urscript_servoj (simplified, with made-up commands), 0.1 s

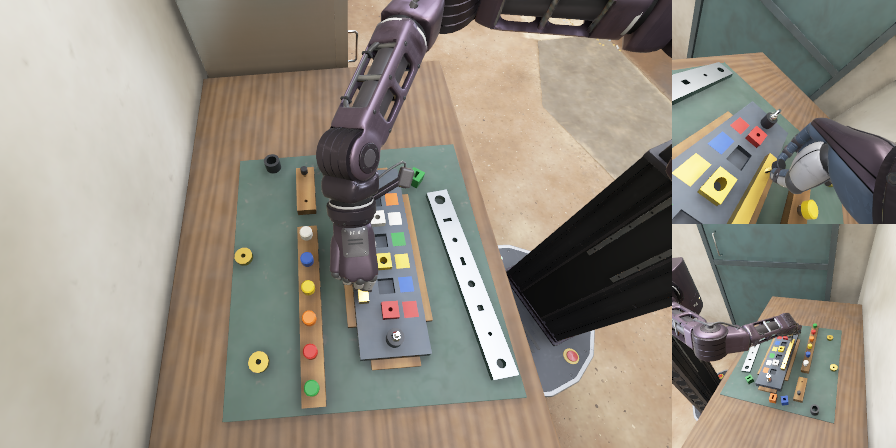R joints 89 47 -107 86 118 -42 -46, 535 -134 80, 0 2 -100, 35 94 2, 2, tips 13 30 104, 13 51 105, 5 38 53, -8 35 47, -18 35 43. Torso joints 697. Base. Camera 630 17 599, -16 -43 -89, -91 41 -3
servoj([1.5543, 0.8143, -1.8668, 1.5047, 2.0651, -0.7270, -0.8019])
rq_move(249)
set_thumb([0.013, 0.030, 0.104])
set_index([0.013, 0.051, 0.105])
set_middle([0.005, 0.038, 0.053])
set_ring([-0.008, 0.035, 0.047])
set_little([-0.018, 0.035, 0.043])
set_torso([0.697])
set_base([0.000, 0.000, 0.0000])

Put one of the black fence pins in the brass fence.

servoj([1.5466, 0.8108, -1.8662, 1.5001, 2.0631, -0.7225, -0.8050])
rq_move(255)
set_thumb([0.014, 0.044, 0.099])
set_index([0.016, 0.037, 0.100])
set_base([0.000, 0.000, -0.0003])
